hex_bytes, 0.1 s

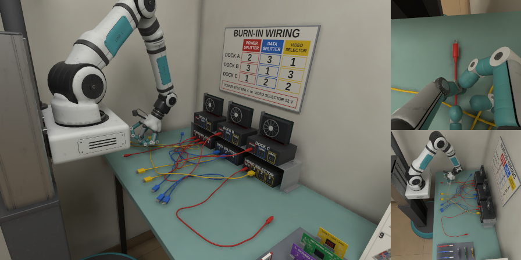R -239 452 947, -49 82 -30, 26 46 85, 29, tips 0 13 135, 19 -6 120, 16 22 108, -16 22 108, -19 -6 120. Base. Camera 1305, 2 36 93, 100 -6 0

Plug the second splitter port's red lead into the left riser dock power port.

800800800800800800DF08007EF80B800800800800800800800800800800800800800800800
